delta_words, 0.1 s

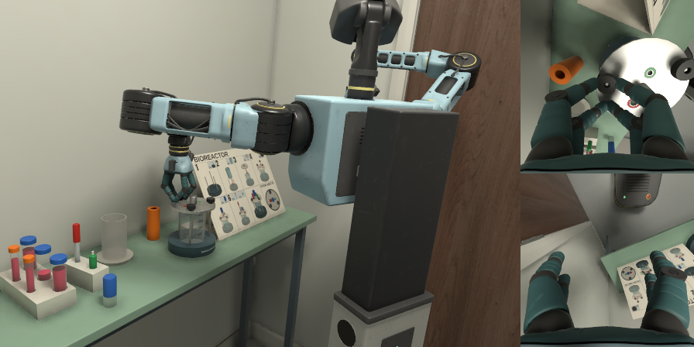R 336 136 1355, 0 100 0, -86 0 -51, 112, tips 19 -66 131, 19 66 131, -19 66 131, -19 -66 131. L -227 384 1155, 0 100 0, 96 0 -29, 18, tips 19 16 130, 19 -18 131, -19 -4 130, -19 5 130. Base. Camera 546, 2 24 97, 100 -8 0

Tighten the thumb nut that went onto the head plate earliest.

R right 0 L left 2 away 1 cw 8 close 15t500465477i500549457m500542455r500457455 B500500500
